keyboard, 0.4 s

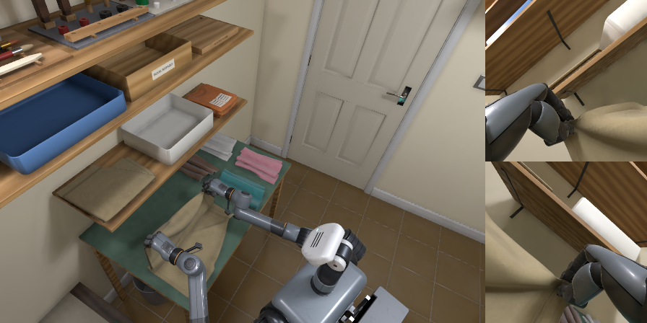R -115 1212 994, -66 65 38, -57 -76 31, 0, tips 17 31 123, 23 46 123, 6 48 125, -13 48 121. L -295 1123 646, -68 62 39, 54 79 -30, 0, tips 15 -32 123, 23 -47 124, 6 -47 125, -13 -48 121. Base. Camera 1365, 5 71 70, 100 -7 0

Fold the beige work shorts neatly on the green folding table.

R> a38 w23 i4 j7 L> a56 r10 w36 i4 j7
